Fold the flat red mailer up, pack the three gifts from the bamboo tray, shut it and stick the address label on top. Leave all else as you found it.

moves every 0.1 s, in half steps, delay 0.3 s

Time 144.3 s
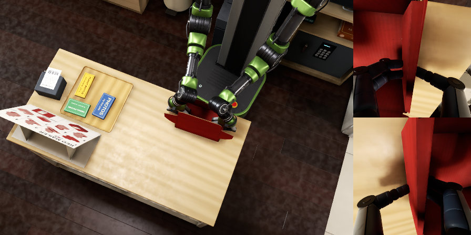C571 R508941404518597483593477472003t500489626i512509629m488508630e529861490 L561940385492599492594505467016t500510627i512477628m488477629e610866453

hold
hold
L506514499502502504500
L506510499506502512500
Rt500504501i500488491m500486489 L506506499508502519500
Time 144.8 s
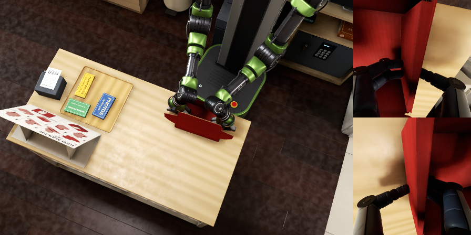C571 R508941404518597483593477472003t500489626i512509629m488508630e529861490 L561940384498599489595498467017t500511627i512476629m488477629e608866453

L504502501509502523500
L504500501510504529500
L503498503511504534500
L502494501511504537500
L500494503511504534500t500492495i500512494m500512494
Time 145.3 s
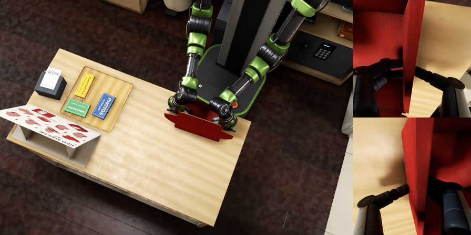C571 R508941404518597483593477471003t500488626i512509629m488508630e529861490 L562940384487599494594510467014t500509626i512477630m488478630e611867454

R499504504498500499500 L500498503505502517500
L500506503498500493500t500492497i500512494m500513494
L499510502490498474500
L499514502488496464500
L499514502486496460500
